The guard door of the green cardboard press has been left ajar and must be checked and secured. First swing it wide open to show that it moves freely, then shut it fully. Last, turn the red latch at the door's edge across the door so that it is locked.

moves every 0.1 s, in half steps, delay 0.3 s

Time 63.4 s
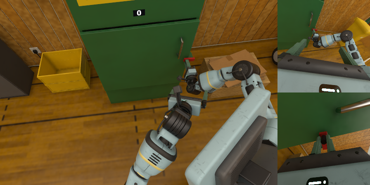C561 R573737440492500600500400500018e623677374 L548656340542543580591475466110e486677245

hold
R501504496500500500527
R501504493500500500540
R502500483502498504540
R503496467499496510540
R506496443499492516540 L500500500
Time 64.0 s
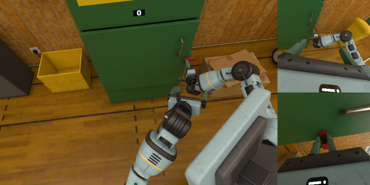C561 R573738440492500600494400500023e623677374 L548656340542543580591475466110e486677245

R506496422499488518540
R506496413498488520530
R507496415497488519500
R507496433498490514500
R504498455499494510500
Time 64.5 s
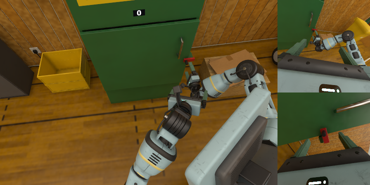C561 R574738425485500599506400501102e628676374 L548656340542543580591475466110e486677245

R502500477500498506500
hold
hold
hold
hold
